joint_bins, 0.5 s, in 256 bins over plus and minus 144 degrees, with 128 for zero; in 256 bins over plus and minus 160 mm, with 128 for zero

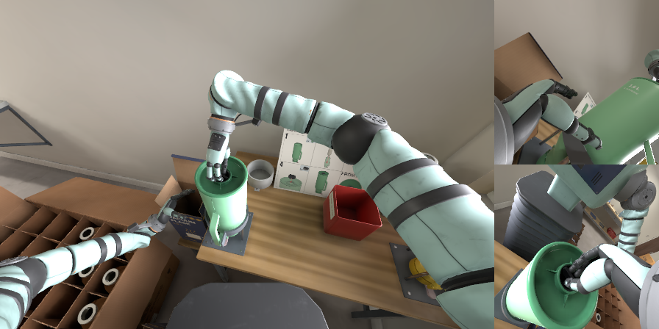R joints 89 16 -66 66 159 -116 -51, 401 70 362, 0 0 -100, -93 36 0, 12, tips 12 27 104, 18 52 105, 3 52 105. L joints 27 50 -72 68 14 80 92, 413 207 183, -4 -95 31, -100 3 -5, 81, tips 13 11 103, 17 -85 105, 3 -90 105. Torso joints 309. Base. Head 0 45. Camera 106 2 736, 66 0 -75, 0 -100 0

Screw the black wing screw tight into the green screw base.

128 128 128 128 128 128 128 0 128 133 128 128 125 128 128 121 128 128 128 128 128 128 128 128 255 128 128 128 128 128 128 128 128 128 128 128 128 128 128 128
